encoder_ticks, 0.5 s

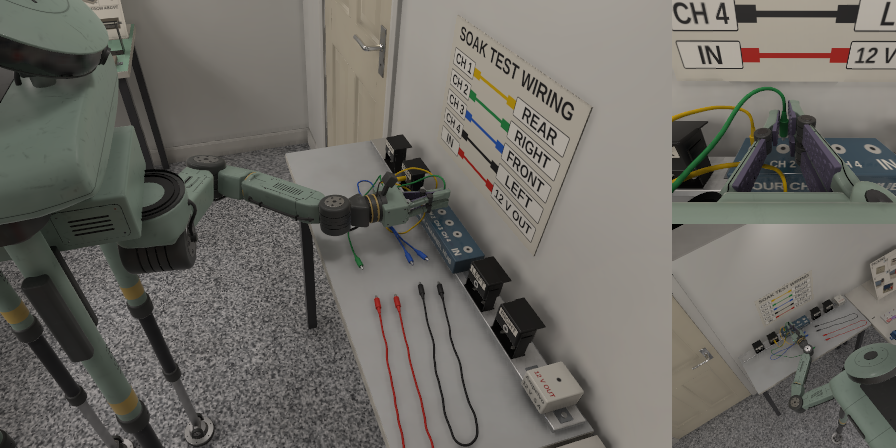R joints -82 73 98 131 14 -49 97, 814 90 103, 100 1 0, 1 -100 0, 10. Torso joints 575. Base. Camera 375 -657 756, 19 73 -66, 97 -26 -1
1109,2879,3166,3535,2207,1486,3147,10,575,0,0,2048

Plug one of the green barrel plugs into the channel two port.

1110,2875,3171,3530,2211,1489,3146,0,575,0,0,2048
